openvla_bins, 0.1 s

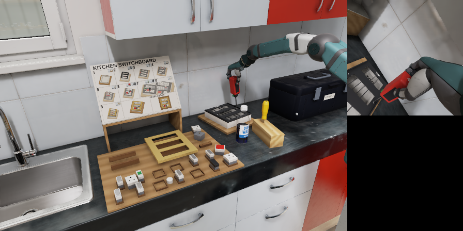R 354 -206 1339, 13 76 64, -58 -47 67, 37, tips 18 19 125, 20 71 125, 3 70 124. Base. Camera 652, -6 -91 -42

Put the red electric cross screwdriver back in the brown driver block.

128 128 128 128 128 128 57 126 128 129 128 128 128 128 128 128 128 128 128
